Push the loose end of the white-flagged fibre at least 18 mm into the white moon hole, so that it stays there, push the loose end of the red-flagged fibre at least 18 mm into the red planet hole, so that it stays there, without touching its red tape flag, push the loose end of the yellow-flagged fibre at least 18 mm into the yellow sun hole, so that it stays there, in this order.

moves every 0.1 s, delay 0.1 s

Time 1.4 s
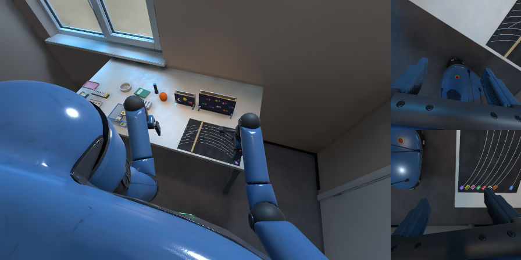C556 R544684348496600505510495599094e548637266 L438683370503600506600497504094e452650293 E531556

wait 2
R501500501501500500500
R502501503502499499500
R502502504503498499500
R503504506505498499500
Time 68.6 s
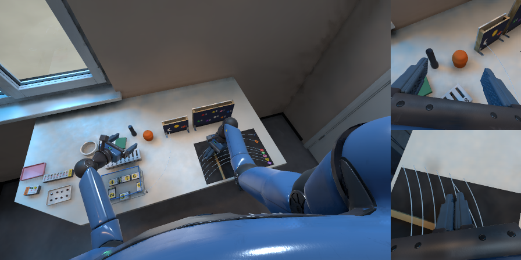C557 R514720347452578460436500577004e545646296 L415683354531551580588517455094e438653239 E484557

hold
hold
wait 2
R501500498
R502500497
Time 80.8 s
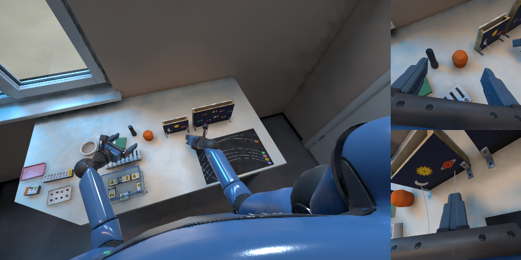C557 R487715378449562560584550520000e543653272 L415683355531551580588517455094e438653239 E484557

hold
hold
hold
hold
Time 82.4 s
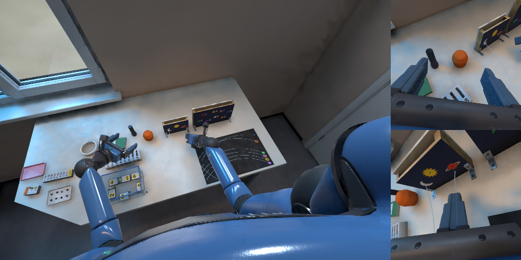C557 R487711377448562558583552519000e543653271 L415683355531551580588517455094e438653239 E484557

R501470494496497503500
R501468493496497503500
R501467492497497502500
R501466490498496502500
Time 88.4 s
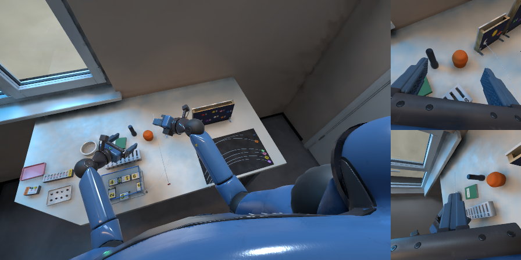C557 R453662366422544545555583514000e539653273 L415683355531551580588517455094e438653239 E484557

R506532506501500495500
R510530506501500495500
R516526506502501494500
R521522506502501493500
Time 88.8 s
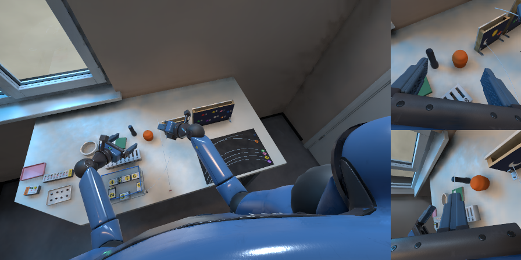C557 R456676369426549546561578515000e539653273 L416683355531551580588517455094e438653239 E484557

R526519507502501493500
R530516508503502493500
R532514508503502493500
R532515508503502494500
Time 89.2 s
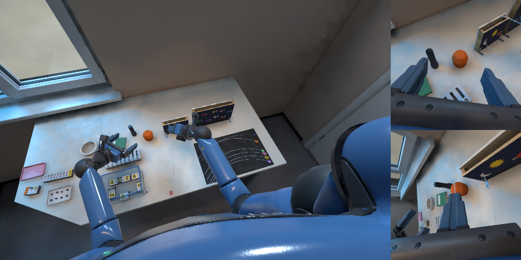C557 R468684372432554550569570517000e542653271 L416683355531551580588517455094e438653239 E484557

R530517507503502493500
R527520506503502493500
R524524505503503493500
R520527503503503493500
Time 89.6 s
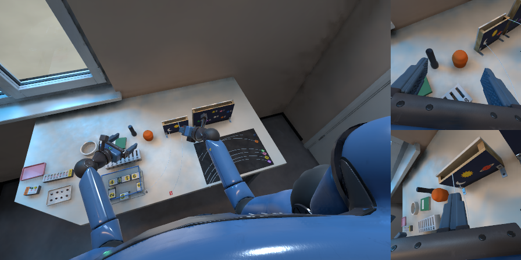C557 R481693375439559554576562518000e544653269 L415683355531551580588517455094e438653239 E484557

R515529502503502494500
R510530502504502494500
R506529503503501495500
R502526503502500496500
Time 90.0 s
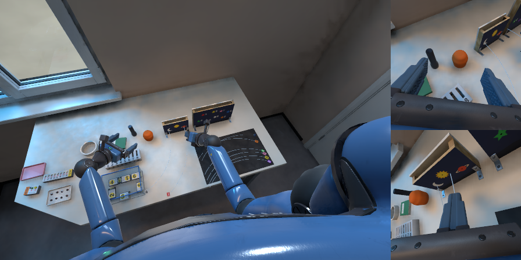C557 R487706376447561559582554519000e544654268 L415683355531551580588517455094e438653239 E484557

R501521504502501497500
R500517504501501498500
R499510504
R499505503
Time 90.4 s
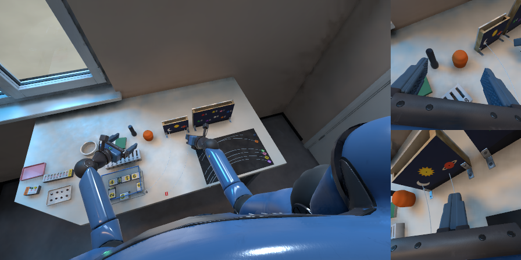C557 R487715378449562560584550519000e543653271 L415683354531551580588517455094e438653239 E484557

hold
hold
hold
hold
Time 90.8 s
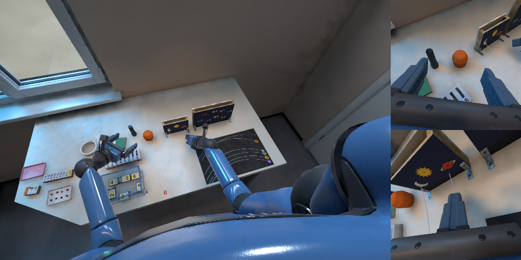C557 R487715379449562560584550519000e542653272 L415683354531551580588517455094e438653239 E484557

hold
R500499501
R500498503
R500498504
R501498504
R501498504
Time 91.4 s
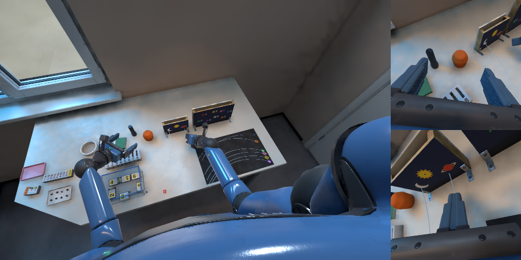C557 R487715380449562560584550519000e542653273 L415683355531551580588517455094e438653239 E484557

R500499504
R499499504
R498499504
R498499505
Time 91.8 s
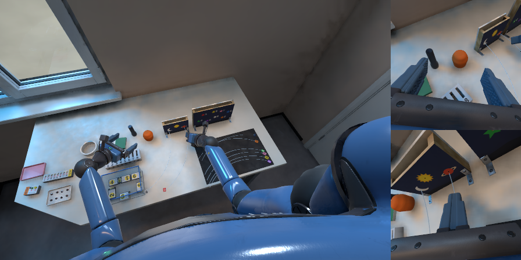C557 R487714382449562560584550519000e542653275 L415683355531551580588517455094e438653239 E484557

R498499506
R498499507
R497500507501500500500
R497501506505500501500
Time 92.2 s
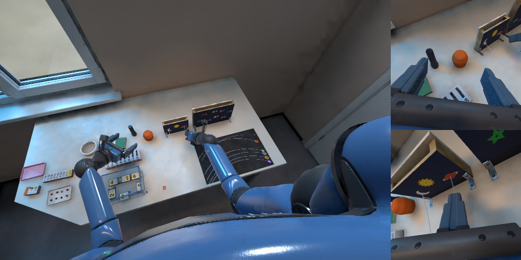C557 R486714384449562560584550519000e541652277 L415683355531551580588517455094e438653239 E484557

R498502505508499502500
R499502504510499503500
R499502503510500503500
R500502502506501502500
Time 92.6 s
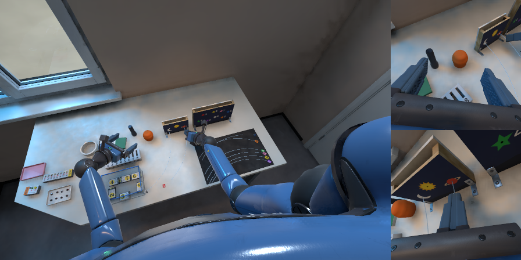C557 R485715387447554566583550525000e540652279 L416683354531551580588517455094e438653239 E484557

R500501502
hold
hold
hold
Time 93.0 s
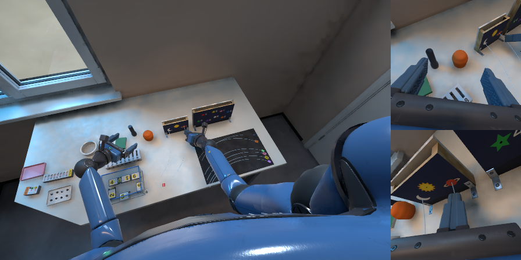C557 R485716387447549569582550527000e540652279 L415683355531551580588517455094e438653239 E484557

hold
R500499500501500500512
hold
R499500500500500500500
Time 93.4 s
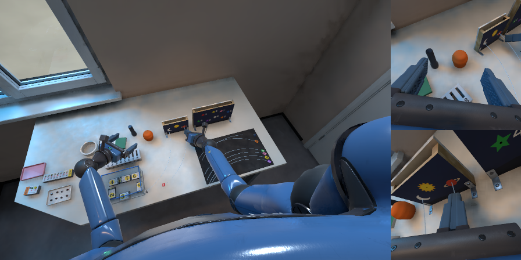C557 R485716387447549569582550527000e540652279 L415683355531551580588517455094e438653239 E484557

hold
R500500500
hold
R501499500
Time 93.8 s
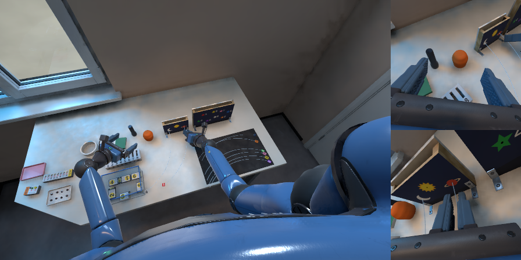C557 R484716387447549569582550527012e540652279 L415683355531551580588517455094e438653239 E484557

R503496498
R506493496
R509488492501498499500
R511483489502496499500
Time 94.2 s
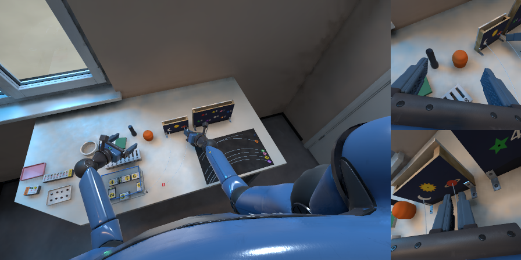C557 R486714387447549569582550527012e541652277 L416683354531551580588517455094e438653239 E484557

R511482487503492498500
R509482487504488497500
R507483486506486496500
R506485485507484496500
